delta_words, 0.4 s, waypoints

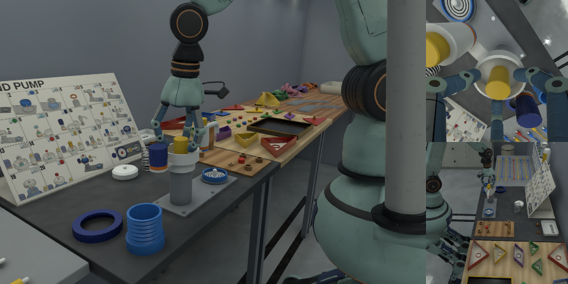R -66 217 655, -6 100 7, -24 5 -97, 52, tips 0 -34 146, 30 17 146, -29 17 146. Base. Camera 376, 1 31 95, 100 -4 0

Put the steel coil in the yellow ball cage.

R up 5 open 5t500497500i502501501m497502501 B500500500
